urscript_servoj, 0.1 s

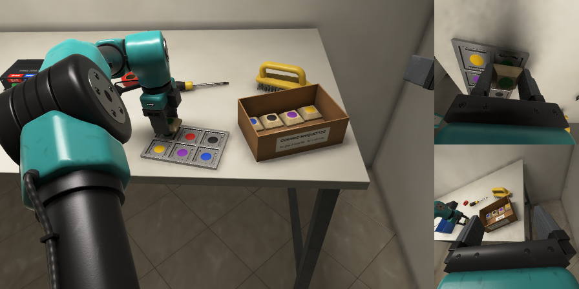R joints -10 8 144 27 -49 163, 494 -279 273, 95 -7 -31, -16 -95 -27, 94. L joints 1 68 47 161 -68 68, 807 148 42, -3 -4 -100, 87 -49 -1, 49. Camera 142 165 560, 72 -16 -68, -25 -97 -5
servoj([-0.1801, 0.1422, 2.5100, 0.4714, -0.8497, 2.8451]) # right
rq_move(0) # right
servoj([0.0107, 1.1807, 0.8208, 2.8072, -1.1870, 1.1918]) # left
rq_move(122) # left

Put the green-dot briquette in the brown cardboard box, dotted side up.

servoj([-0.0288, 1.1282, 0.8432, 2.7975, -1.2209, 1.1194]) # left
rq_move(153) # left
